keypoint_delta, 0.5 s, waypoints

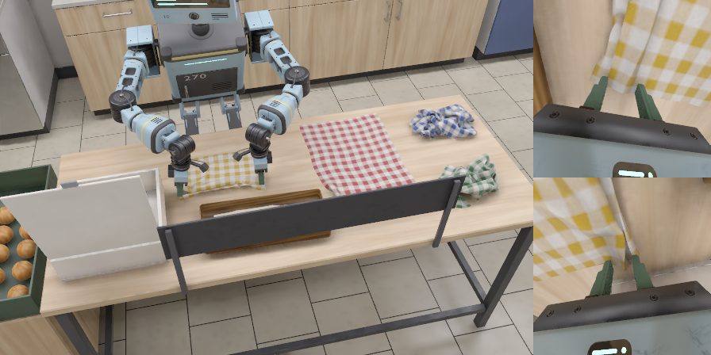R -370 1355 1277, -19 98 -4, 15 -1 -99, 32. L -68 1362 1342, 0 100 0, -10 0 99, 47. Base. Camera 1386, -2 71 70, 100 3 0

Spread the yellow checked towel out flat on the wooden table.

R500500500505501471496501529 L500500500503500463495500537 B500500500
